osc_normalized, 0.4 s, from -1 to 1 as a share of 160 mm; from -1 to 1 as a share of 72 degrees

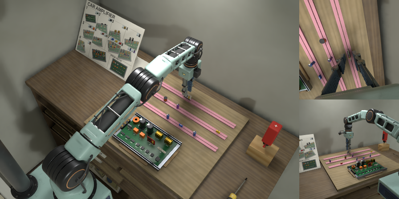R 730 4 84, 2 0 -100, 100 -1 2, 26. Base. Camera -132 -469 1170, 49 41 -77, 63 -77 0

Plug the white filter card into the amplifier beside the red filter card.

[-0.001, 0.000, -0.128, 0.005, -0.004, 0.000, 0.62, 0.000, 0.000, 0.000]
